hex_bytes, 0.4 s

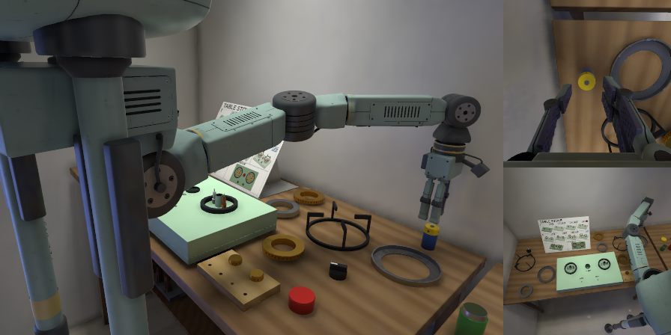R 457 344 745, 0 100 0, -76 0 -65, 48. Base. Camera 445, 1 31 95, 100 -3 0

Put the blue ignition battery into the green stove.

80A80286A7FC80680C991800800800
